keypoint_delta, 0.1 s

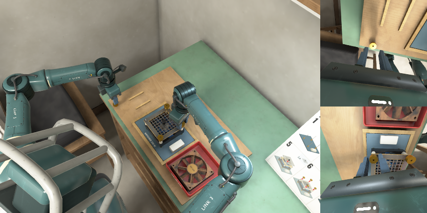R 60 944 526, 0 100 -1, -65 -1 -76, 29. L -235 980 675, 1 100 1, 57 0 -82, 31. Base. Camera 1854, -2 84 54, 100 3 0

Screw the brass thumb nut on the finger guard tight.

R500499500501501509498501491 L500500500 B500500500
